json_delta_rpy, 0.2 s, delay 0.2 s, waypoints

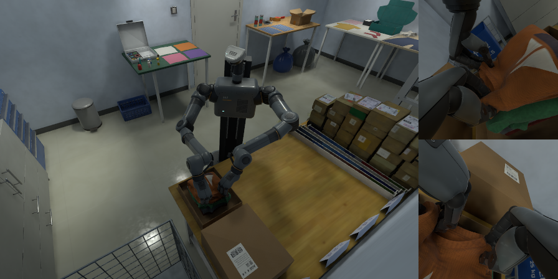R 748 -117 107, -5 2 -100, 88 47 -3, 2, tips 14 30 123, 24 48 124, 6 48 125, -13 47 121. L 682 -27 106, 4 0 -100, -76 65 -3, 1, tips 19 -42 123, 25 -64 124, 6 -56 126, -13 -54 121. Base. Camera 1355 -33 1103, -73 -8 -68, -11 99 0

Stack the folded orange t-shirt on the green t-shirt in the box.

{"right": {"position": {"x": 0.5, "y": 0.9, "z": -3.1}, "rotation": {"roll": 0.1, "pitch": 0.3, "yaw": 0.4}, "grip": 0.01, "thumb": {"thumb_x": 6.1, "thumb_y": 29.6, "thumb_z": -11.0}, "index": {"index_x": -1.1, "index_y": -16.9, "index_z": -7.4}, "middle": {"middle_x": 0.0, "middle_y": -8.8, "middle_z": -4.8}, "ring": {"ring_x": 0.4, "ring_y": -0.1, "ring_z": 0.0}}, "left": {"position": {"x": -0.2, "y": -0.3, "z": -2.2}, "rotation": {"roll": 0.0, "pitch": 0.0, "yaw": 0.1}, "grip": 0.00, "thumb": {"thumb_x": 1.9, "thumb_y": -25.4, "thumb_z": -12.6}, "index": {"index_x": -0.7, "index_y": 12.1, "index_z": -4.2}, "middle": {"middle_x": 0.0, "middle_y": 13.4, "middle_z": -5.7}, "ring": {"ring_x": -0.3, "ring_y": 0.9, "ring_z": -0.1}}}
